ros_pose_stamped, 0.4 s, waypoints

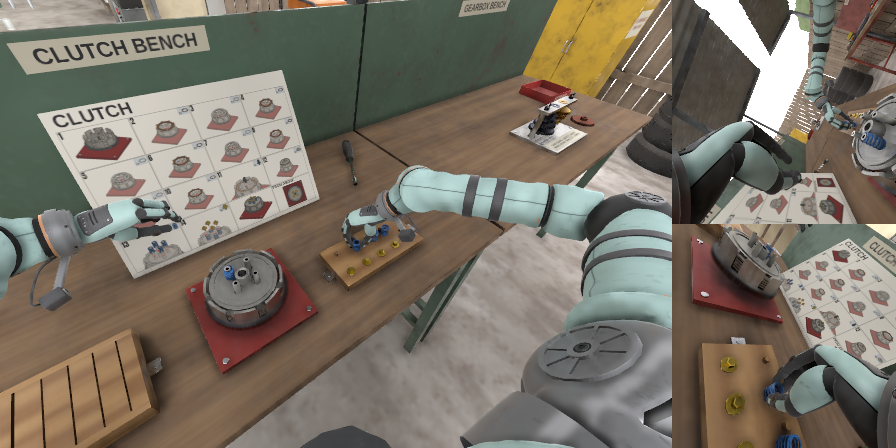R 465 -320 47, 0 0 -100, 73 68 0, 11, tips 13 28 105, 20 52 105, 5 51 105. L 538 21 195, 31 -65 -70, 11 75 -65, 5, tips 13 -27 105, 13 -52 106, 6 -37 62. Base. Head -29 41. Camera 117 -43 550, 60 -37 -71, -48 -87 5
right_pose: {position: {x: 0.4653, y: -0.3198, z: 0.0467}, orientation: {x: -0.400, y: -0.916, z: 0.000, w: 0.001}}
right_gripper: {position: 0.0108}
right_thumb: {thumb_x: 0.0129, thumb_y: 0.0281, thumb_z: 0.1046}
right_index: {index_x: 0.0202, index_y: 0.0521, index_z: 0.1053}
right_middle: {middle_x: 0.0048, middle_y: 0.0509, middle_z: 0.1051}
left_pose: {position: {x: 0.5384, y: 0.0206, z: 0.1949}, orientation: {x: -0.003, y: 0.921, z: -0.352, w: 0.165}}
left_gripper: {position: 0.0046}
left_thumb: {thumb_x: 0.0128, thumb_y: -0.0271, thumb_z: 0.1045}
left_index: {index_x: 0.0128, index_y: -0.0519, index_z: 0.1057}
left_middle: {middle_x: 0.0056, middle_y: -0.0365, middle_z: 0.0621}
base: {forward: 0.0000, left: 0.0000, turn_left: 0.000}
head: {pan: -0.509, tilt: 0.708}

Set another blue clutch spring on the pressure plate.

right_pose: {position: {x: 0.4642, y: -0.3073, z: 0.0900}, orientation: {x: -0.400, y: -0.916, z: 0.000, w: 0.001}}
right_gripper: {position: 0.0000}
right_thumb: {thumb_x: 0.0144, thumb_y: 0.0397, thumb_z: 0.1009}
right_index: {index_x: 0.0193, index_y: 0.0474, index_z: 0.1036}
right_middle: {middle_x: 0.0047, middle_y: 0.0461, middle_z: 0.1028}
left_pose: {position: {x: 0.5384, y: 0.0207, z: 0.1949}, orientation: {x: -0.003, y: 0.922, z: -0.352, w: 0.165}}
left_gripper: {position: 0.0050}
left_thumb: {thumb_x: 0.0128, thumb_y: -0.0275, thumb_z: 0.1046}
left_index: {index_x: 0.0125, index_y: -0.0524, index_z: 0.1056}
left_middle: {middle_x: 0.0055, middle_y: -0.0365, middle_z: 0.0619}
base: {forward: 0.0002, left: -0.0001, turn_left: 0.000}
